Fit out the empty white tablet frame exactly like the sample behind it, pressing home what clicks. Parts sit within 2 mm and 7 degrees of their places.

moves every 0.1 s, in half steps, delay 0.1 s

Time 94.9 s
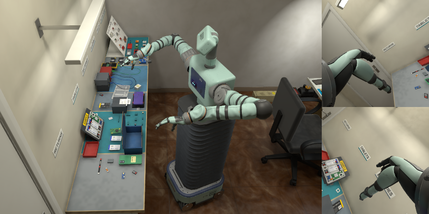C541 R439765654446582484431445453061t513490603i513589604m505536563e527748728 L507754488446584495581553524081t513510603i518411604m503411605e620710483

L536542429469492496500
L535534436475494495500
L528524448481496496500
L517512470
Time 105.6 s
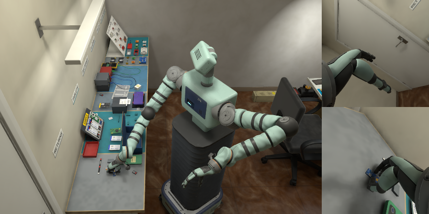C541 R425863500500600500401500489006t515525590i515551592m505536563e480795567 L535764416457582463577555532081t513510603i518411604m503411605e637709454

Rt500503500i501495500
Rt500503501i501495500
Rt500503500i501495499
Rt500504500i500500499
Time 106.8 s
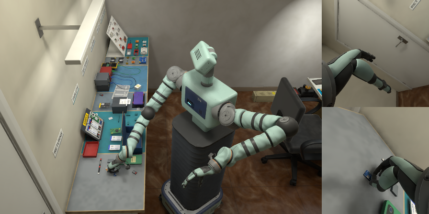C541 R425861500500600500401500489000t515534590i516545591m505537562e479795569 L535764416457582463577555532081t513510603i518411604m503411605e637709454

R502478502t501504498m500500497
R500478502m500500497
R500476502
R500482504t500501500i500499500m500500497
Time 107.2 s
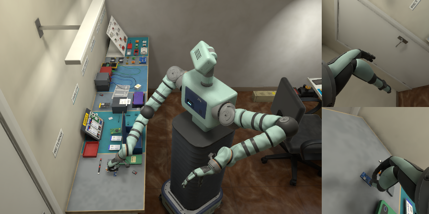C541 R425856500500600500401500489000t515535590i516544591m506537558e478795571 L535764416457582463577555532081t513510603i518411604m503411605e637709454

R502490504
Rt500501499
Rt500502499i500498499m500500501
R500498502
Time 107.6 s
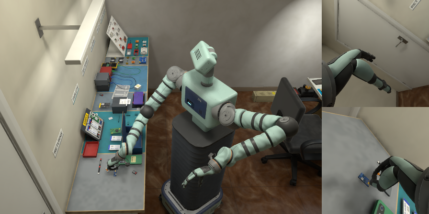C541 R425855500500600500401500489000t515535590i516544591m506537557e477795571 L535764416457582463577555532081t513510603i518411604m503411605e637709454

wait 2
R504482502t500500499i500500499
R506472503502500502500t500494500i499506500m500500502
R503484508t499488501i498512500m500499503
R499500514500500500500t499487501i498513500m500499503
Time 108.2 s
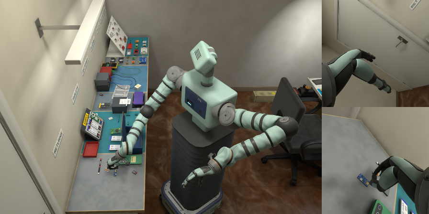C541 R426852501499600501401499489000t515532590i516547591m506536558e477796572 L535764416457582463577555532081t513510603i518411604m503411605e637709454

R497508512t500490501i499509500m500499503
R497512508t500495500m500501503
R497510506
R498504504498500500500
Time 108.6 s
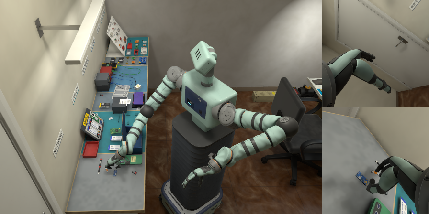C541 R425854502499600501401500489014t514520591i514558591m506536562e477796573 L535764416457582463577555532081t513510603i518411604m503411605e637709454

R500500504
R500500504
hold
hold
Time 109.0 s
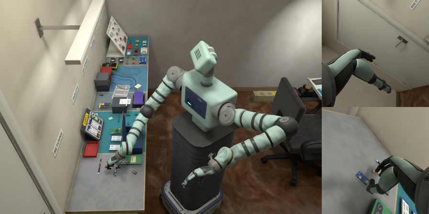C541 R425855502500600500401500489015t514520591i514558591m506537563e477796573 L535764416457582463577555532081t513510603i518411604m503411605e637709454

R508508497500504498500
R515518493500508498500
R511522493500506500500
R505520494
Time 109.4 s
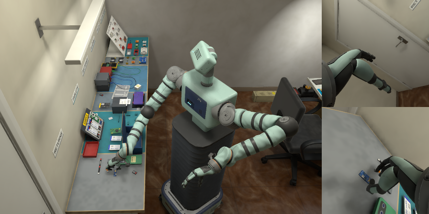C541 R427858501500600500400500492015t514520591i514558591m506537563e479796569 L535764416457582463577555532081t513510603i518411604m503411605e637709454

R502516496
R500512500
R500508504
R502504502
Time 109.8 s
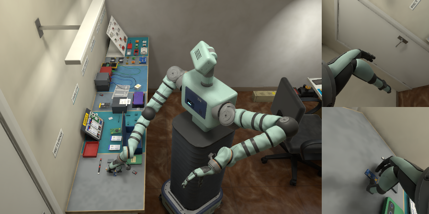C541 R427862500500600500400500493015t514520591i514558591m506537563e480795567 L535764416457582463577555532081t513510603i518411604m503411605e637709454

hold
hold
hold
Rt501505499i501495500
hold
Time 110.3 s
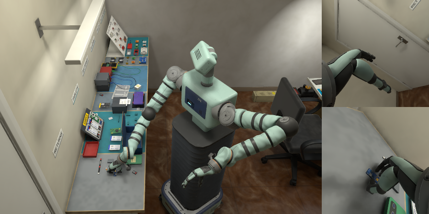C541 R427863500500600500400500493014t514521591i514557591m506537563e480795566 L535764416457582463577555532081t513510603i518411604m503411605e637709454

Ri500495500
Rt500502500i500495500
Ri500495500
Rt500502500i501495500
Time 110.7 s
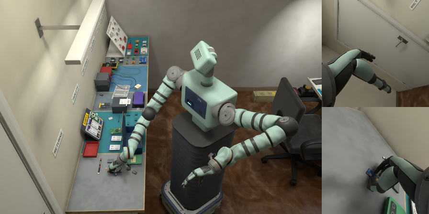C541 R427863500500600500400500493006t515525590i515551592m506537563e480795567 L535764416457582463577555532081t513510603i518411604m503411605e637709454

Rt500503500i501495500
Rt500503500i501495500
Rt500503500i500495500
Rt500504500i500496500
